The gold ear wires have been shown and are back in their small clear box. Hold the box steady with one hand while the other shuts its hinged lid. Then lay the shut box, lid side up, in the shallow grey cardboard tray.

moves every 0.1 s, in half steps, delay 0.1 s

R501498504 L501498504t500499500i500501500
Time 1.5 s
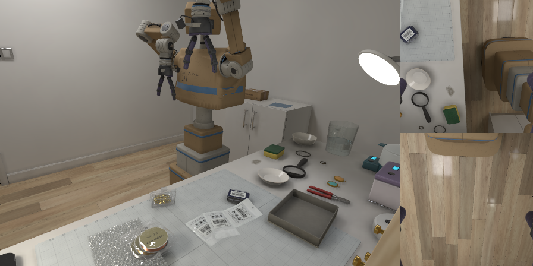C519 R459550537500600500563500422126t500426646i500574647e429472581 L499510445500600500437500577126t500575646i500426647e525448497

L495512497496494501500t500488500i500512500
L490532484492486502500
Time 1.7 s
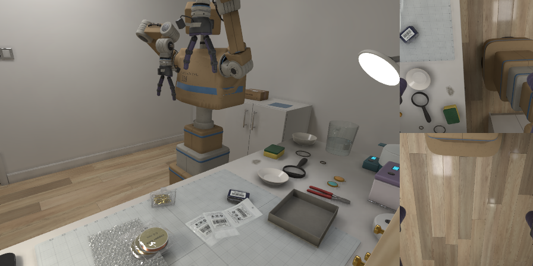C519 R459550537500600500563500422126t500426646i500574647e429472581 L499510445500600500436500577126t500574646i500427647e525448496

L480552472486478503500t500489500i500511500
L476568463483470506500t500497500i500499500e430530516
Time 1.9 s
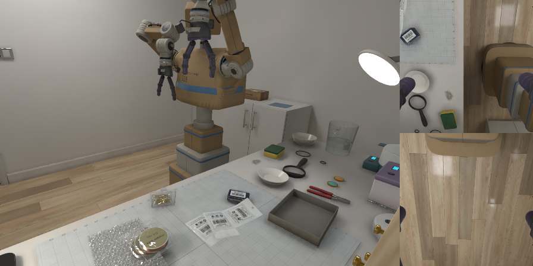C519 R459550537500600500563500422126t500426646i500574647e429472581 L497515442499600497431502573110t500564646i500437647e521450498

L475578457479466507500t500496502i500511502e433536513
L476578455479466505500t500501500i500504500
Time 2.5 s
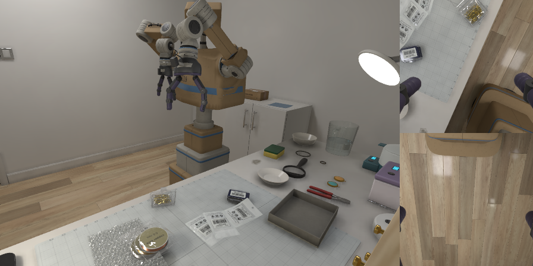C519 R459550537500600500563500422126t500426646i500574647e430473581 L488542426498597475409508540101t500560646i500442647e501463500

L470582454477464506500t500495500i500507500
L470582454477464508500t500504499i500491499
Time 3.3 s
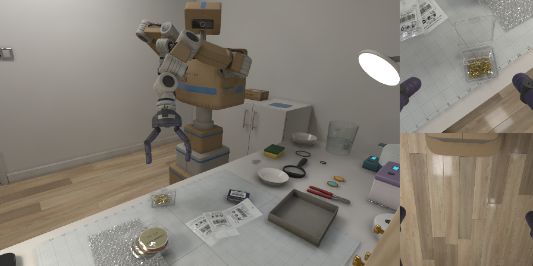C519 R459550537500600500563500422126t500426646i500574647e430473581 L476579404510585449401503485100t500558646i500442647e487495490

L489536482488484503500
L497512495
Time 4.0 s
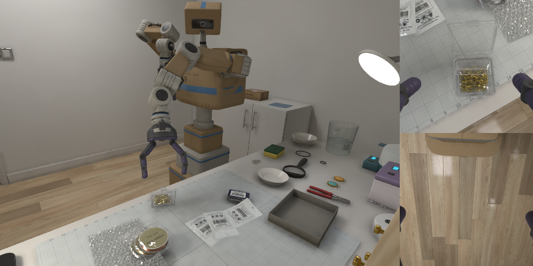C519 R459550537500600500563500422126t500426646i500574647e430472581 L475584401513583446403500478100t500558646i500442647e487501488

L501492506
hold
hold
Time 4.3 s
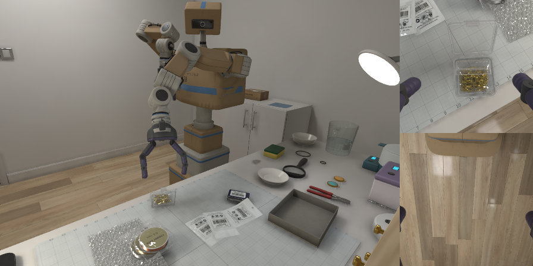C519 R459550537500600500563500422126t500426646i500574647e430472581 L475584401513583446403500478100t500558646i500442647e487501489

hold
Rt500505500i500495500 L499520496500498500500t500494500i500505500e502536485
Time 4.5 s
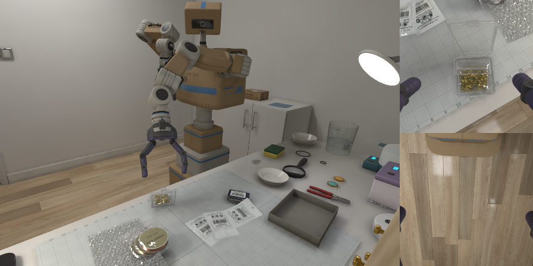C519 R459550537500600500563500422126t500426646i500574647e430473581 L475584401513583445403500478100t500558646i500442647e487501489

L496544491e508558475
L495558489500498500500i500505500e518566473
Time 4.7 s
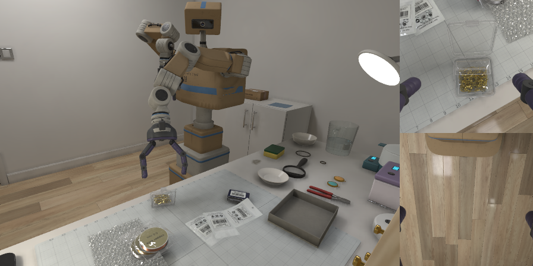C519 R459550537500600500563500422126t500427646i500573647e430472581 L475585400513583446403500477098t500558646i500443647e487503488

Rt500504500i500496500 L497558488t500494501i500509501e521570468
Ri500496500 L499548494t500499500i500502500
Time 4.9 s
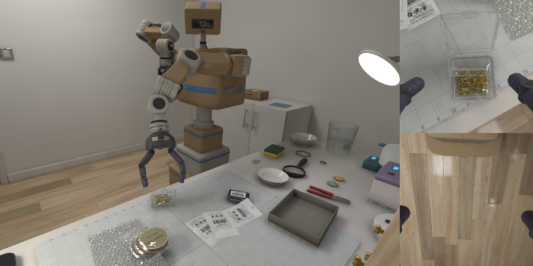C519 R459550537500600500563500422121t500431646i500568647e430473581 L474594398514583446403501476089t500553646i500447646e490514484

Rt500503500i500496500 L500536502t500496500i500512500
Rt500503500i500496500 L501522504t500502500i500497500
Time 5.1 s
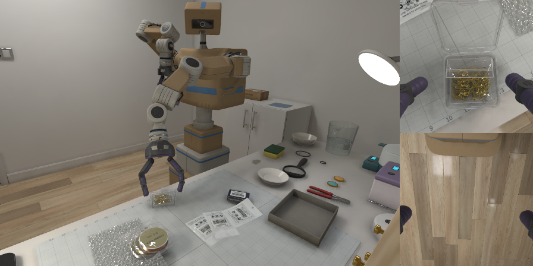C519 R459550537500600500563500422117t500433646i500566647e430473581 L474598398514583446403501476083t500550646i500451647e491516483

Rt500503500i500496500 L501514504t500502500i500497500
Rt500503500i500496500 L501506504
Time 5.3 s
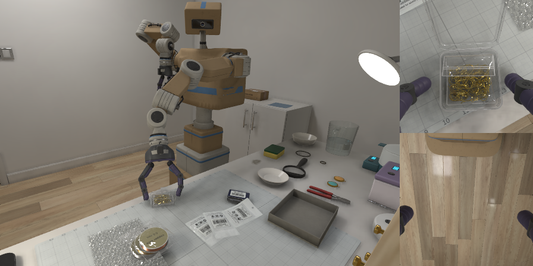C519 R459550537500600500563500422111t500435646i500563647e430473581 L474602398514583446403501476081t500551646i500453647e492519482

Rt500503500i500496500
Rt500503500i500496500
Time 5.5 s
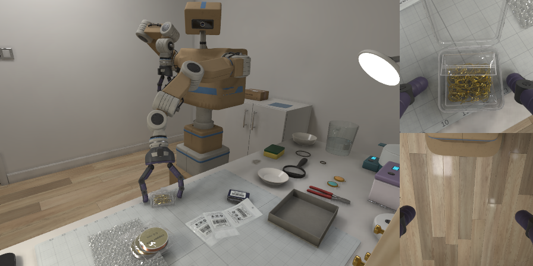C519 R459550537500600500563500422107t500437646i500561647e430473581 L474603398514583446403500476087t500552646i500449647e492520482

Rt500503500i500496500
Rt500503500i500496500
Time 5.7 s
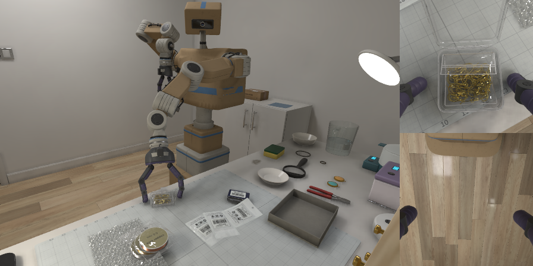C519 R459550537500600500563500422104t500439646i500559647e430473581 L474603398514583446403500476087t500552646i500449647e492520482

Rt500503500i500496500
R501496504t500503500i500496500
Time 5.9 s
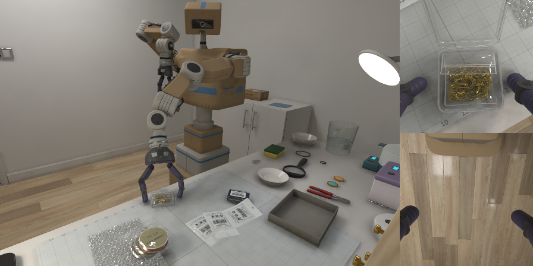C519 R459550537500600500563500422099t500441647i500556647e430473581 L474603398514583446403500476087t500552646i500449647e492520482

R500496506t500497500i500496500 L503494505
R500496506i500496500
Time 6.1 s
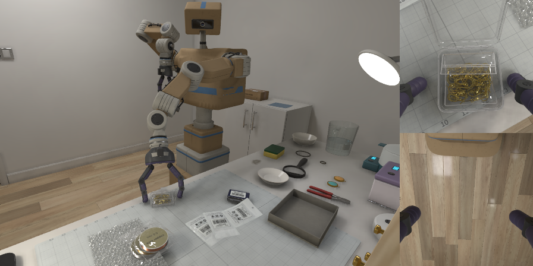C519 R459550537500600500563500422096t500442646i500555647e430472581 L474603398514583446403500476087t500552646i500449647e492520482

Ri500496500
Ri500496500
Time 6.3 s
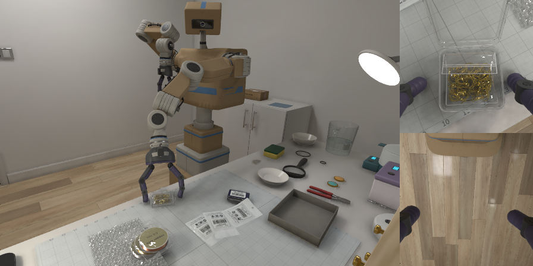C519 R459550537500600500563500422096t500440647i500552647e429472582 L474602398514583446403500476087t500552646i500449647e491519482

Ri500496500
Ri500496500
Ri500496500
